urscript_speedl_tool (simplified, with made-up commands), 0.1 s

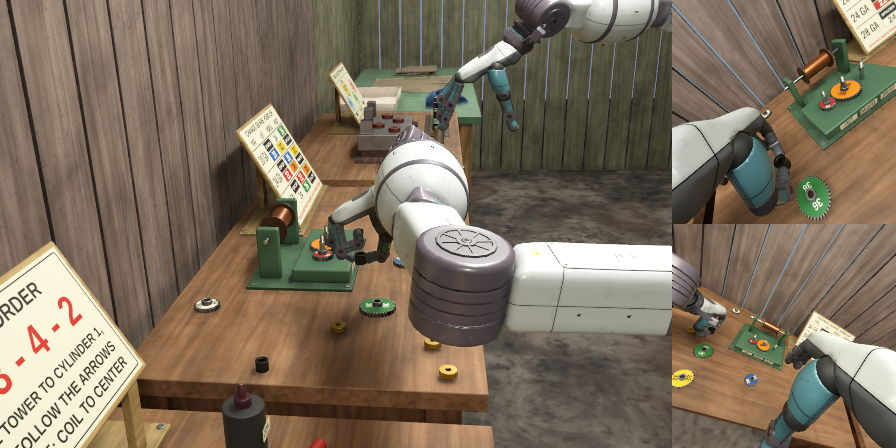R 284 313 1454, 0 100 0, -95 0 32, 119, tips 21 -14 152, 30 130 154, 6 130 155. L 25 534 1248, 1 100 0, 97 -1 -26, 7, tips 24 -38 132, 27 -75 135, 9 -56 78. Camera 1483, -1 34 94, 100 4 0

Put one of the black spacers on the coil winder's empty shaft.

right: speedl(in_tool([-0.001, 0.000, 0.000, 0.00, 0.00, 0.00]), a=5)
right: rq_move(0)
right: set_thumb([0.000, 0.000, 0.000])
right: set_index([0.000, 0.000, 0.000])
right: set_middle([0.000, 0.000, 0.000])
left: speedl(in_tool([0.216, -0.105, -0.030, -0.01, -0.01, -0.19]), a=5)
left: rq_move(255)
left: set_thumb([0.000, 0.000, 0.000])
left: set_index([0.000, 0.000, 0.000])
left: set_middle([0.000, 0.000, 0.000])
